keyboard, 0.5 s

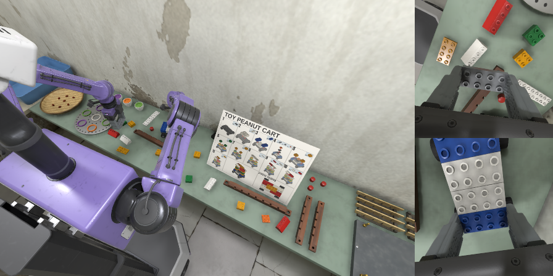R -151 844 719, 0 100 1, 15 -1 99, 63. L -459 764 692, 0 100 0, 14 0 99, 63. Base. Camera 896, 0 79 61, 100 0 0

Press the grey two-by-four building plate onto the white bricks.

R> z11 L> x10
